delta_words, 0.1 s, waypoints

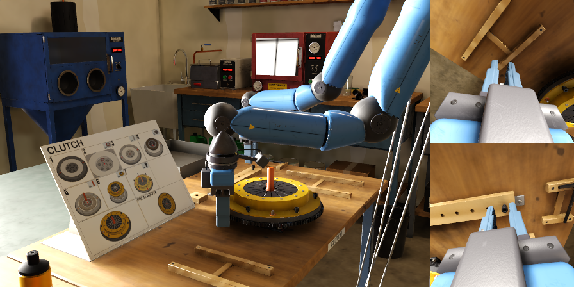R 132 466 1712, 0 100 0, 54 0 84, 27. L 12 399 961, 0 100 0, 3 0 100, 17. Base. Camera 1343, 0 23 97, 100 1 0

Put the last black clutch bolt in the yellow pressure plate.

R right 1 down 13 away 3 L away 1 B500500500
